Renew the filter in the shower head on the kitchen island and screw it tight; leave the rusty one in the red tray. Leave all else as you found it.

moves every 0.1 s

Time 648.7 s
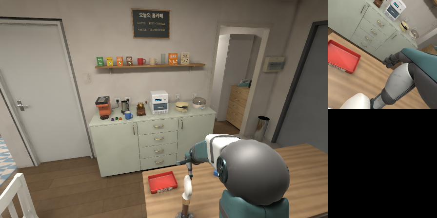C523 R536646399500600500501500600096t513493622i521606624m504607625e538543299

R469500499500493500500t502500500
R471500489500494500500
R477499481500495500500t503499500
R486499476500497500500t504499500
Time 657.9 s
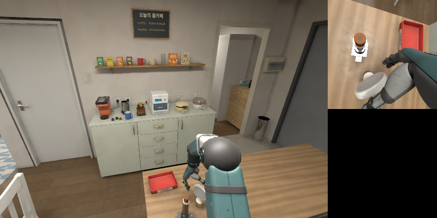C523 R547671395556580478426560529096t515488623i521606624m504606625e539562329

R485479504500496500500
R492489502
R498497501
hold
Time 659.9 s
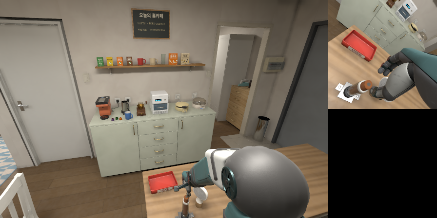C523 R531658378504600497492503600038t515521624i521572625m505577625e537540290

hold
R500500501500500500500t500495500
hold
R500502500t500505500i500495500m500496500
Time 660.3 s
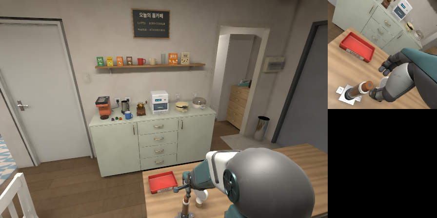C523 R531657377500600500497500600046t515516624i521577625m505577625e537540289

R500509500i500495500
R500517500t500505500i500495500m500495500
R500522500t500504500i500495500m500496500
R500523500t500504500i500496500m500496500
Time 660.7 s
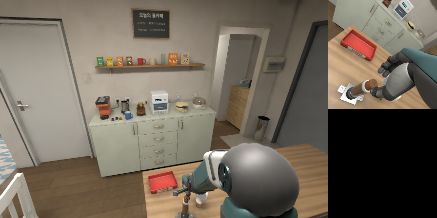C523 R531664377500600500497500600035t515522624i521571625m505572625e537541295

R500521500i500496500m500496500
R500517500t500504500i500495500m500496500
R500509500t500504500m500496500
Rt500504500i500495500m500496500
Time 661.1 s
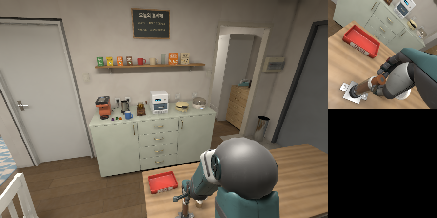C523 R531671377500600500497500600025t515526624i521566625m505567625e537544301

Rt500504500i500495500m500496500
Rt500504500i500495500m500496500
R500500500500501500500t500499500i500499500m499496500
R500500500500501501500t500501500i500499500m499500500
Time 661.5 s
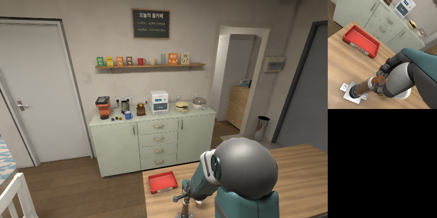C523 R531671377500600500497500600019t515528625i521562626m504563625e537544301

R500498500500501501500t500506499i500496499m500500499
R500490500t501512497i500493498m500499499
R501478500t501510497m500498499
R501466500t501510498m500496499
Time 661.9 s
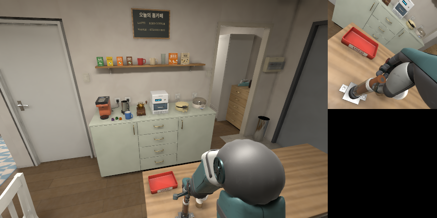C523 R531666377499600500498500600017t515530624i522561626m504563625e537542297

R500458500t501508498i499493498
R500455500
R499456502499499499500t501509498
R495464512500496498500
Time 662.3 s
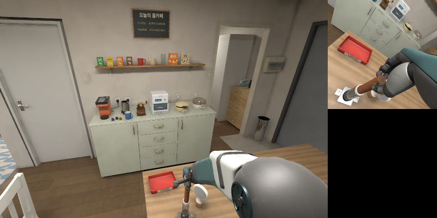C523 R531650377499600500498500600017t515530624i521561625m504562625e537538281

R490476523501492496500
R485498535501489495500t501510497
R481516543501488494500t501511497
R479525546502487494500i500492498
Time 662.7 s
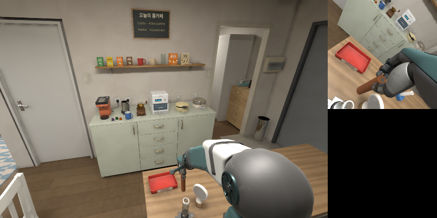C523 R525645391507600501483500598017t515530624i521561626m504562625e536540291

R478527546503487494500t501512496i499491497m501496498
R479526545503488494500t501513496
R479526545503488494500
R479527545503488494500m500496499
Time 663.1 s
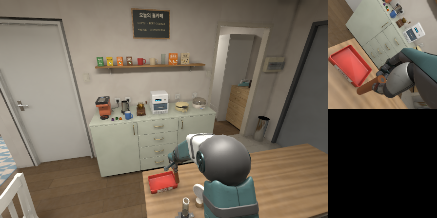C523 R517656411516599506465500594017t515530624i521560625m504562625e532550313

R479527545504488494500
R480525544504489494500
R481524541503490494500
R484520532503492495500
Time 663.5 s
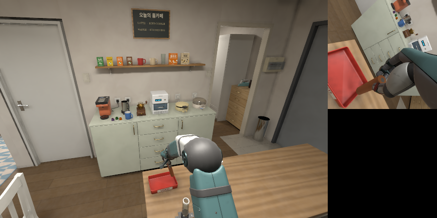C523 R509666430524596513450501586016t515530624i521560625m504562625e527563330

R489514522503494497500
R494506511
R498502504501499500500
hold
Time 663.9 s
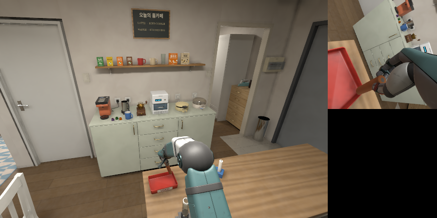C523 R506670437526595517445500584016t515530624i521560625m504562625e525569334

hold
R499509499t502512497i500492497
R499518499t502510498i500493498
R499524500t502509498i500494498m500497499
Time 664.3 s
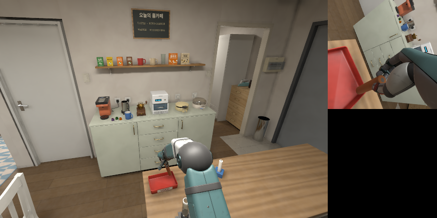C523 R506674437526595517445500584017t515530624i521560625m504562625e525571336

R498524499t501509498
R493519493501498500500t501508498i499495498m500498499
R487514486500497500500
R483512483500497500500t501507498
